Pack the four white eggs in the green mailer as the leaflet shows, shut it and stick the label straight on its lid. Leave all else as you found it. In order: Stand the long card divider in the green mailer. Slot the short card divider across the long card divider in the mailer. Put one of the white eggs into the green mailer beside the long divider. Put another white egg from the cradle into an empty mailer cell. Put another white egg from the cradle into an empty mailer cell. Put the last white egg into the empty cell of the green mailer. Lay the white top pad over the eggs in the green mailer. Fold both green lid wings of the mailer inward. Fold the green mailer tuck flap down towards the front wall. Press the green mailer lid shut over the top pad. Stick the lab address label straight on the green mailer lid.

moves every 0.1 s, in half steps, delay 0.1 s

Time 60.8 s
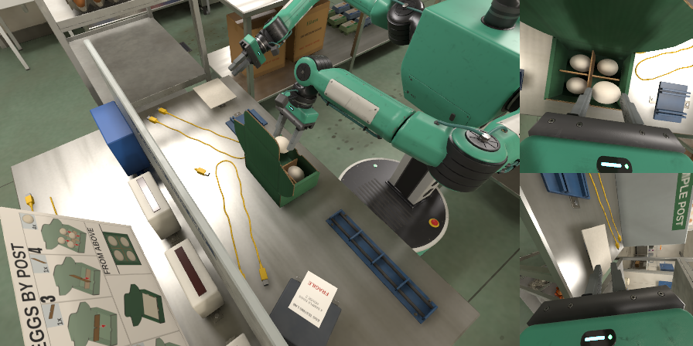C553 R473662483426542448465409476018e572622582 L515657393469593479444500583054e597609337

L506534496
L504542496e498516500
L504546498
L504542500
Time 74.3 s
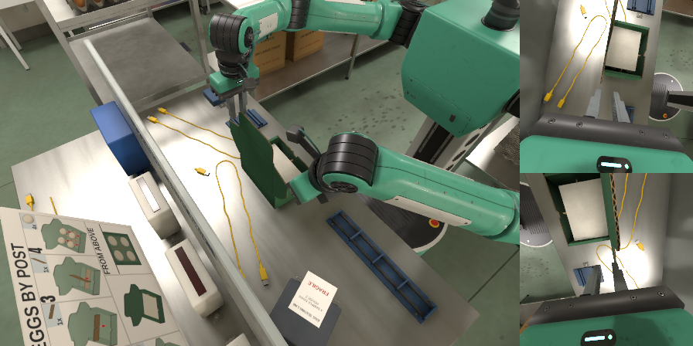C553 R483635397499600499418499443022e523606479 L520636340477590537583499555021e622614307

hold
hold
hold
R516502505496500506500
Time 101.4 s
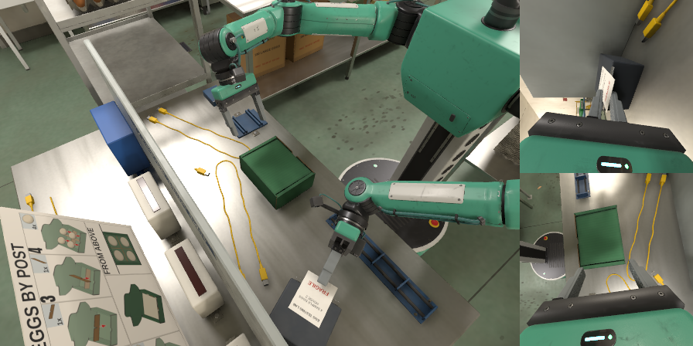C553 R492644395532587461421502439084e521618495 L530661295449528419515596523014e630595306

hold
R504498500500500500496 L502498500500500500497
hold
R502498500500500502496 L502498502500500500497
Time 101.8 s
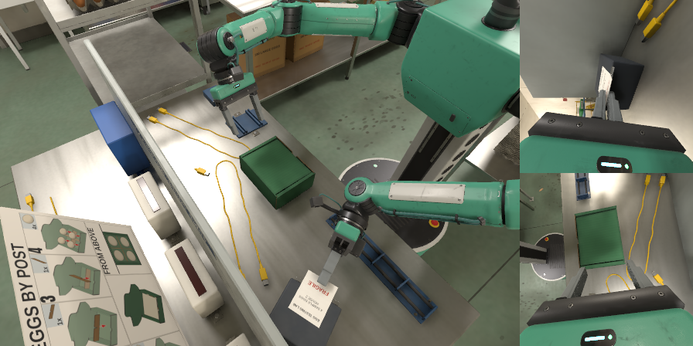C553 R492644395532586461421502439076e521618494 L530661295449528419515596523005e630596306

hold
R502498502500500500496
hold
R502498502500500500496
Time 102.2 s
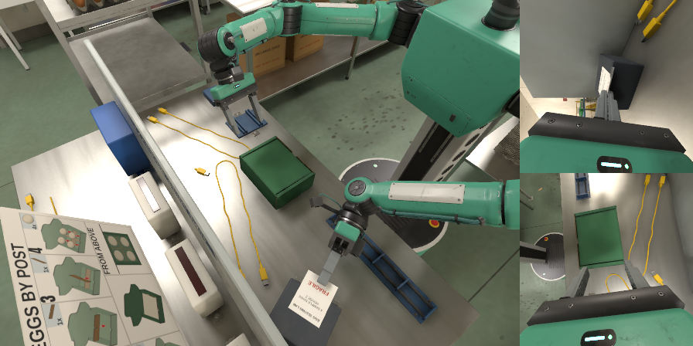C553 R491644395532586461421502439068e521618494 L530661295449528419515596523000e630596306

hold
R504498500500500500496
hold
R502498500500500500496
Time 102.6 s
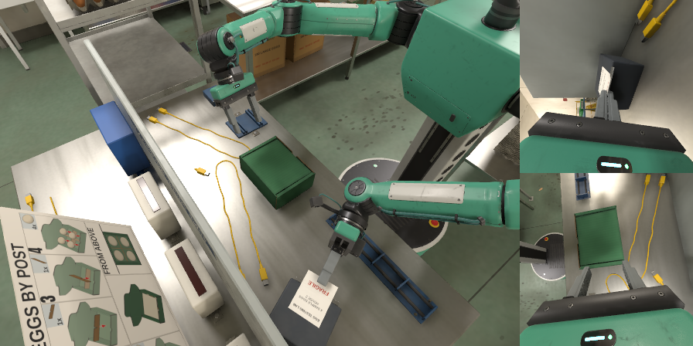C553 R491644395532586461421502439060e521618494 L530661295449528419515596523000e630595306

hold
R502498502500500500496
hold
R504498502500500500496
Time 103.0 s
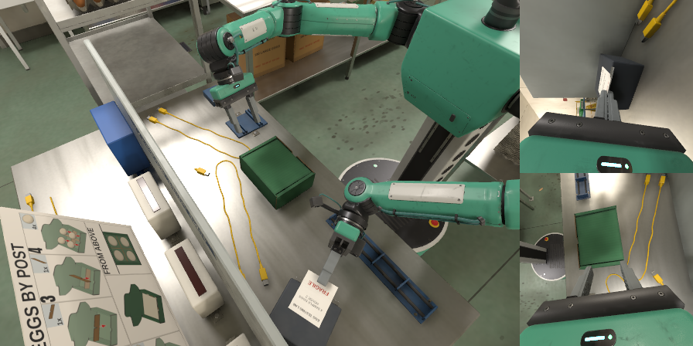C553 R491644395532586461421502439052e521618494 L530661295449528419515596523000e630595306

hold
R502498500500500502496
hold
R502498500500500500496
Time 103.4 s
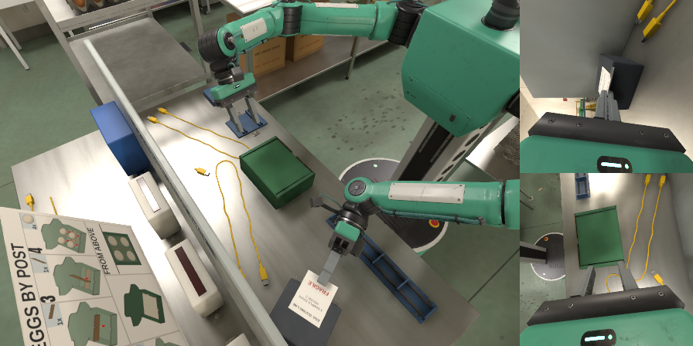C553 R491644395531587461421501439044e521618494 L530661295449528419515596523000e630595306

hold
R504498502500500500496
hold
R502498502500500500496
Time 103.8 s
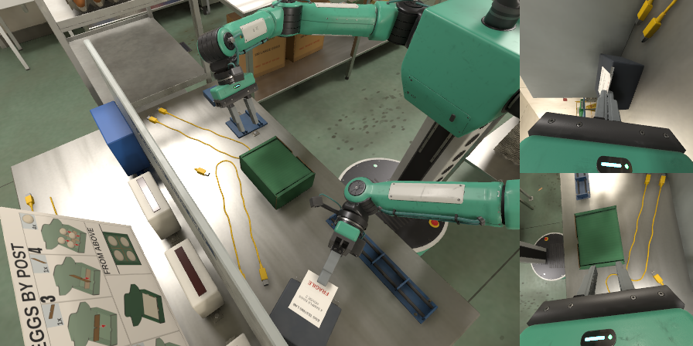C553 R492644395532587461421502439036e521618494 L530661295449528419515596523000e630596306

hold
R502498500500500500496
hold
R502498500500500500496
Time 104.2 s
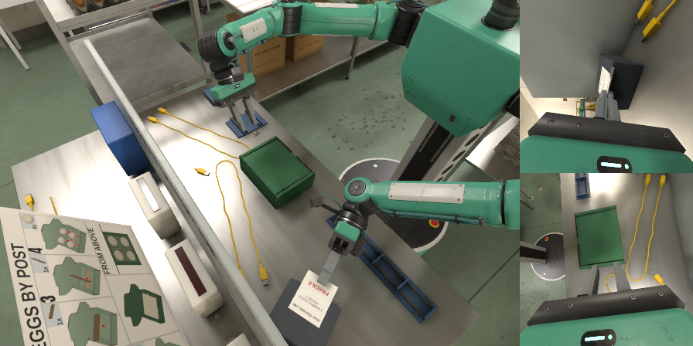C553 R491644395532587461421502439028e521618494 L530661295449528419515596523000e630596306

hold
R504498502500500500496
hold
R502496502500500500496
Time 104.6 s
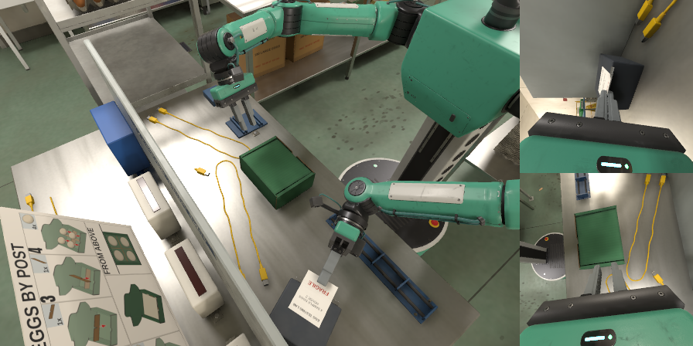C553 R492645395532587461421502439020e521618494 L530661295449528419515596523000e630596306

hold
R502498500500500500496
hold
R502498502500500502497
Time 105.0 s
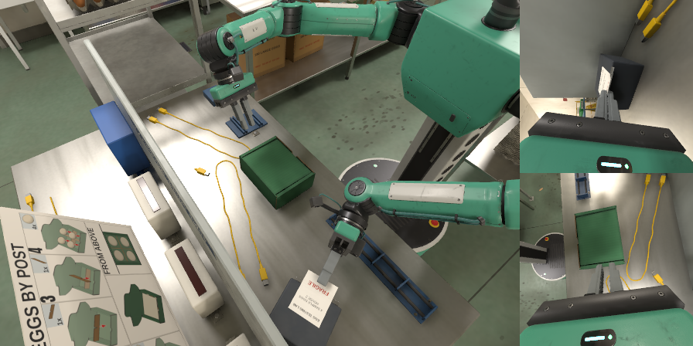C553 R491644395532587462421502439012e521618494 L530661295449528419515596523000e630596306

hold
R504498502498500500497 L504494502
R504498500 L506490504
R502498500500500500500 L507482510
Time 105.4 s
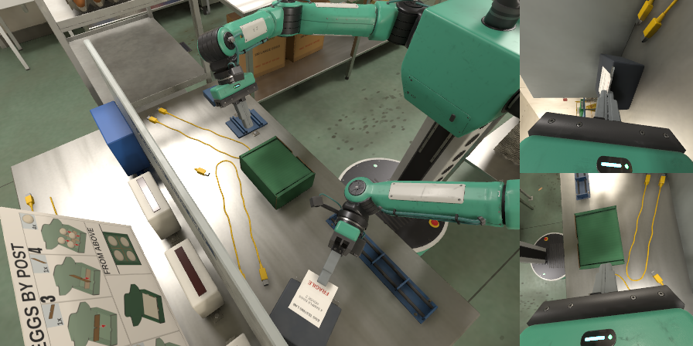C553 R492645395532586461421502439000e521618495 L530660295449528419515596523000e630595306

L511472515
L511464515e506478504
L511458513e508476504
L509448517e510472507
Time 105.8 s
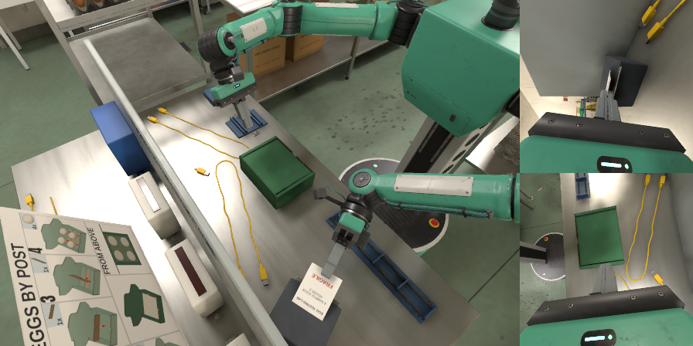C553 R491644395532587461421502439000e521618494 L532654298449528419515596523000e632592306

L509444523e510472507
L500450542e493474516
L493464564e473480527
L483480585e452490539
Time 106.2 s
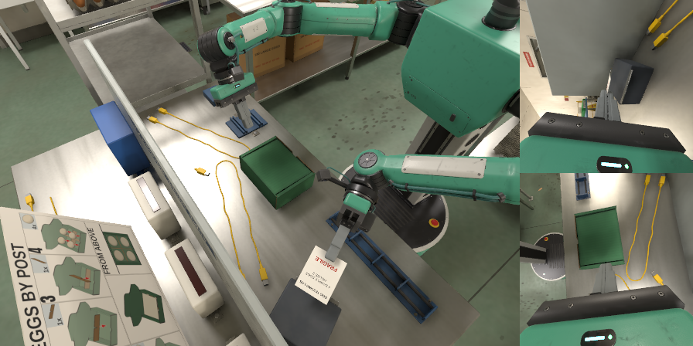C553 R492644395532587461421502439000e521618494 L533644305449528419515596524000e633586308

L479492599e439496547
L478498607e433500554
L478498607
L478498607500504500500
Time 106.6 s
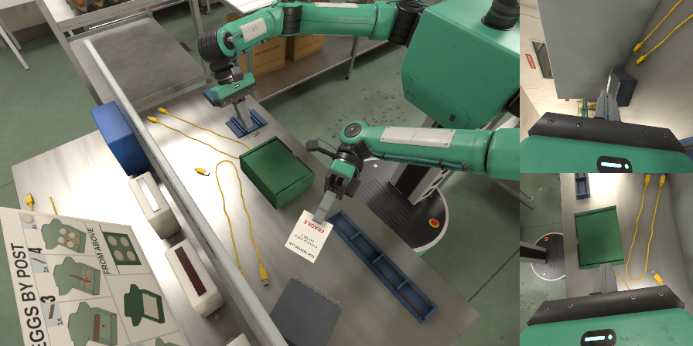C553 R491644395532587461421502439000e521618494 L528643325449528419515596524000e622583317

L476500609502506498500
L478506609506512494500
L478512611511520491500
L476514611513526489500
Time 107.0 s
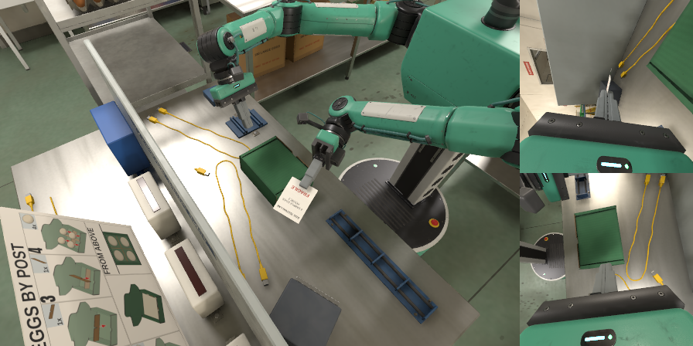C553 R491644395532587461421502439000e521618494 L523644348445532423519595525000e611585328

L476516611515528489500e472506537
L478516609515528489500
L478516605515526489500
L483512585513522491500
